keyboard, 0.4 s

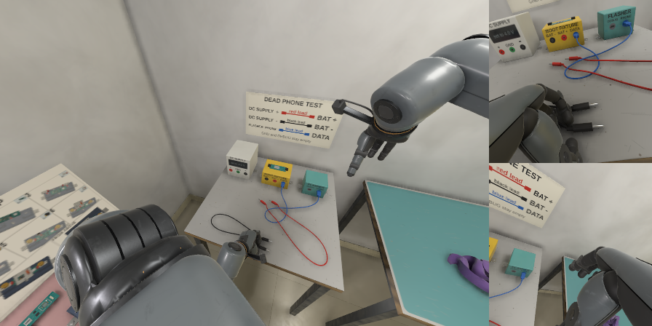R 306 275 331, 0 100 0, 72 0 69, 96, tips 17 -13 122, 29 106 123, 6 107 125, -18 107 121. L 55 701 281, 39 92 -4, -5 -2 -100, 11, tips 18 -27 107, 26 -66 109, 6 -44 75, -13 -40 66. Base. Head 46 41. Camera 700, 0 65 76, 100 0 0

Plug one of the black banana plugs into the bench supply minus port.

L> f3
